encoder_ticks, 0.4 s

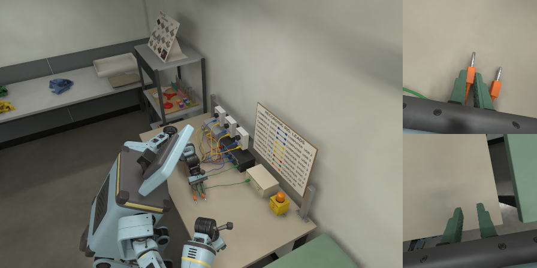R joints 118 77 -61 136 92 -93 44, 417 -307 145, 33 9 -94, 26 -97 0, 25. L joints 104 56 -79 134 78 -54 1, 409 89 25, 15 -62 -77, -97 -23 0, 13. Torso joints 303. Base. Camera 249 -933 1310, 13 77 -63, 98 -20 -4
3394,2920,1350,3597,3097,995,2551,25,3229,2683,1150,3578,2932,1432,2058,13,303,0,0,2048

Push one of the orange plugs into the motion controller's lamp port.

3394,2919,1350,3597,3096,995,2551,25,3340,2624,1193,3544,2953,1353,2230,0,304,0,0,2048
